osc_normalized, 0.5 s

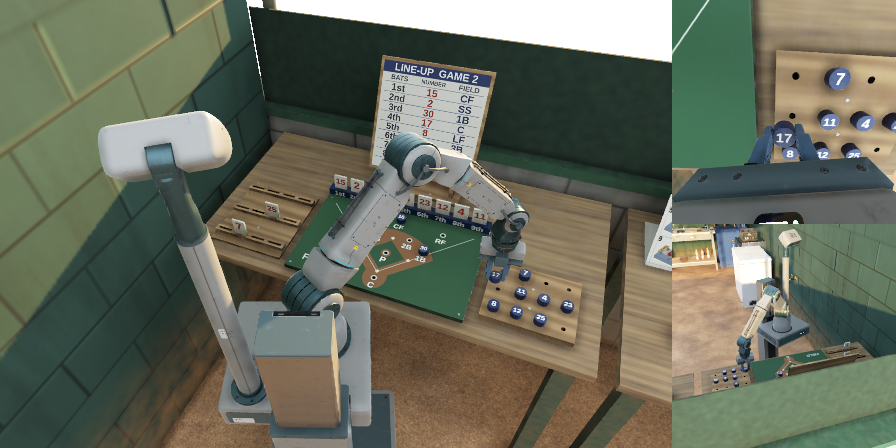R 282 -483 879, -7 1 -100, -23 -97 1, 30. Base. Camera -600 -130 1990, 70 7 -71, 4 -100 -5

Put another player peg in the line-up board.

[0.085, 0.712, 0.032, 0.000, 0.000, 0.000, 1.00, 0.000, 0.000, 0.000]
